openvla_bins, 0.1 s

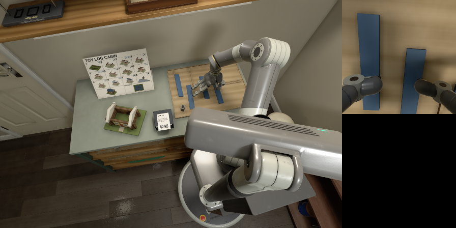R 275 -170 1271, 7 45 89, -99 17 -1, 45, tips 0 -36 158, 30 125 156, 0 33 160, -30 121 160. Base. Camera 1137, -7 -45 -89

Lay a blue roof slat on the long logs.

142 123 126 128 128 128 77 128 128 128 128 128 128 128 128 128 128 128 128 128 128 128
